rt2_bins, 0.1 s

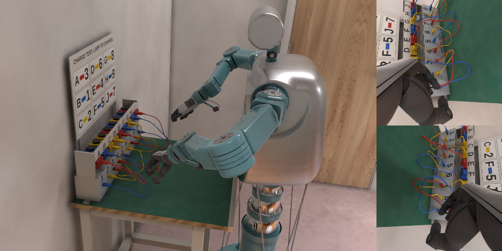R 432 -221 123, 46 -35 -82, 62 79 1, 10, tips 17 29 106, 18 64 108, 6 43 74. L 429 284 123, 45 35 -82, -62 79 0, 10, tips 18 -29 106, 18 -65 108, 6 -43 74. Base. Camera 151 1312 847, 13 -89 -43, -98 -17 5

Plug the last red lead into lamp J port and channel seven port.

0 128 128 128 127 129 128 229 128 128 128 128 128 128 128 128 128 128 128 128 128 128 128 227 128 128 128 128 128 128 128 128 128 128 128 128
